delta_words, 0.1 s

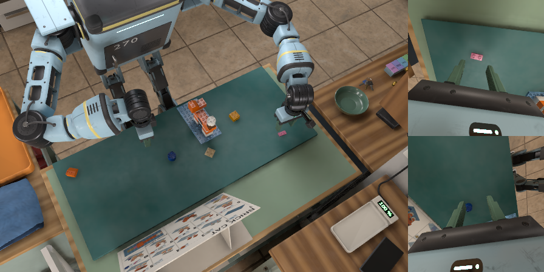R -157 1076 560, 1 100 1, -36 0 93, 49. L 364 1149 660, 0 100 1, -92 0 -40, 49. Base. Camera 2019, 4 88 47, 100 -4 0

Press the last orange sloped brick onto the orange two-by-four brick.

R left 44 down 9 near 14 cw 19 L right 0 B500500500
